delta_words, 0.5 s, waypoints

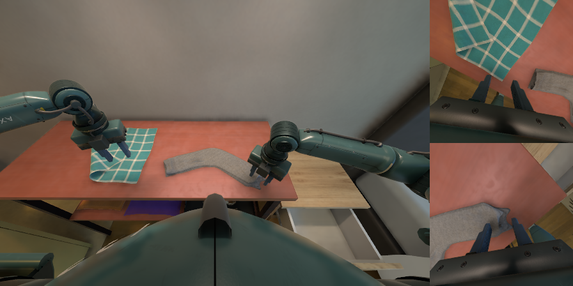R 157 453 255, -5 100 4, 79 6 -61, 44. L -315 371 289, 0 100 0, 94 0 33, 44. Base. Head 0 47. Camera 1264, 0 73 68, 100 0 0

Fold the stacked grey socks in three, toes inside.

R left 5 down 23 away 4 tipaway 0 close 20 L right 0 tipaway 0 B500500500
